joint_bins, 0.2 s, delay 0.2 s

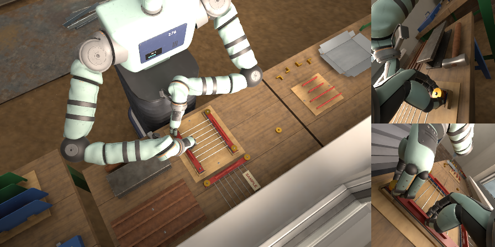R joints 55 53 -60 111 97 -61 -14, 415 -77 31, 0 1 -100, 0 100 1, 1, tips 13 31 104, 19 44 105, 4 45 104. L joints 65 21 -83 123 49 -104 107, 317 -78 33, 1 0 -100, -78 62 -1, 17, tips 15 -24 104, 19 -55 105, 5 -52 104. Torso joints 181. Base. Camera 709 -263 1001, -37 22 -90, 52 85 0

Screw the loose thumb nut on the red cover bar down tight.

128 128 128 128 128 128 128 0 128 128 128 128 128 128 128 128 128 129 129 128 127 130 131 125 3 128 124 126 128 129 127 128 129 127 128 128 128 128
